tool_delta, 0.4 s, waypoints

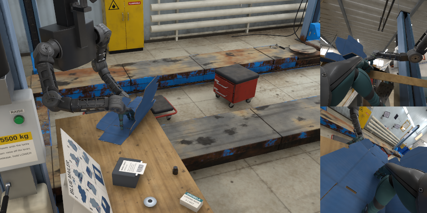R -199 1044 1576, 8 100 -1, 37 -2 93, 96, tips 15 -8 123, 21 106 124, 4 105 125, -12 107 122. L -316 1100 1832, -42 29 -86, -49 73 49, 96, tips 15 12 123, 21 -103 125, 3 -104 126, -12 -107 121. Base. Camera 1879, 0 51 86, 100 -1 0

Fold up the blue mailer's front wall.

R505495513504502500486t501501500i500500500m501488502 L513449507497486509500t500500500i500497499m501497499 B500500500
